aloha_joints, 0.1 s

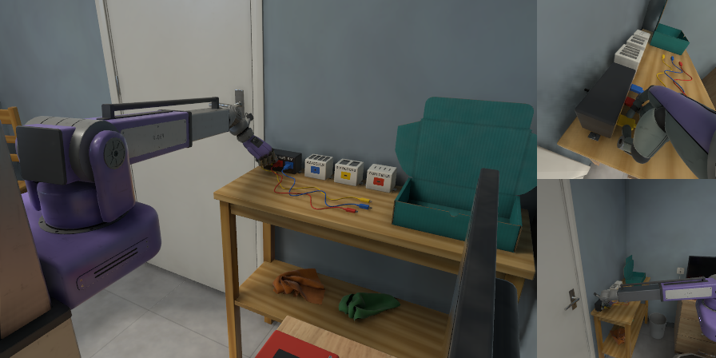R joints -14 82 253 -37 -74 122, 842 84 28, 39 9 -92, -2 -99 -11, 0, tips 14 34 105, 19 60 104, 7 33 70, -8 29 64, -17 31 57. Torso joints 622. Base. Camera -327 -650 531, 79 49 -38, 52 -85 -1
[-0.245, 1.428, 0.253, -0.649, -1.295, 2.132, 0.00, 0.014, 0.034, 0.105, 0.019, 0.060, 0.104, 0.007, 0.033, 0.070, -0.008, 0.029, 0.064, -0.017, 0.031, 0.057, 0.622, 0.000, 0.000, 0.000]

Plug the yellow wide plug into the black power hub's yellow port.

[-0.246, 1.424, 0.254, -0.657, -1.276, 2.145, 0.00, 0.020, 0.056, 0.089, 0.024, 0.039, 0.087, 0.007, 0.033, 0.070, -0.008, 0.030, 0.063, -0.016, 0.031, 0.058, 0.622, 0.000, 0.000, 0.000]
